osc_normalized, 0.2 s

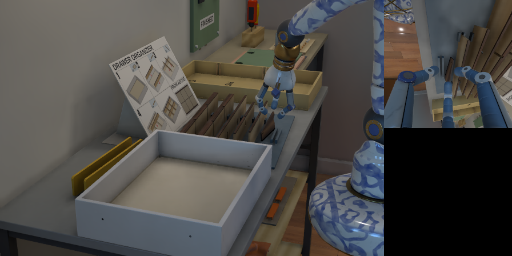R 323 -285 123, 14 -27 -95, 76 -58 28, 34, tips 0 -29 147, 20 12 147, -20 12 147. Camera 368 1355 696, 11 -93 -36, -99 -12 0

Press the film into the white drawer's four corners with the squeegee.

[0.023, -0.084, -0.022, 0.008, -0.174, -0.453, 0.72, 0.000, -0.007, -0.012, -0.035, -0.022, -0.019, 0.035, -0.022, -0.019]
